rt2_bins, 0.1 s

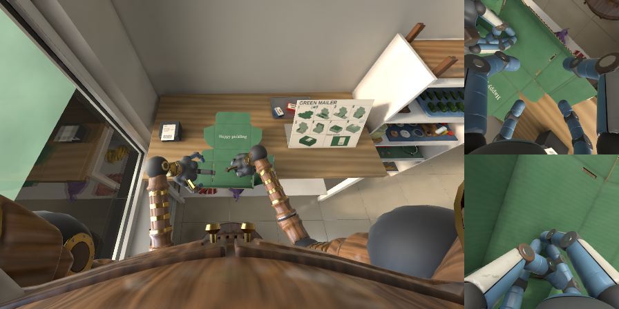R 499 -39 875, 12 28 -95, 93 -37 0, 0, tips 0 35 121, 9 0 179, 0 23 179, -10 0 179. L 440 149 1000, 28 -40 -87, -94 6 -33, 99, tips 0 59 178, 60 0 179, 0 -60 179, -59 0 179. Base. Head -1 62. Camera 98 -1 1836, 47 -1 -88, -2 -100 0

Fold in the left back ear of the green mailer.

0 128 128 125 128 128 128 255 128 128 128 128 128 128 128 128 128 128 128 128 132 134 130 118 133 137 125 128 128 128 128 128 128 128 128 128 128 128 128 128 128 128 128 128
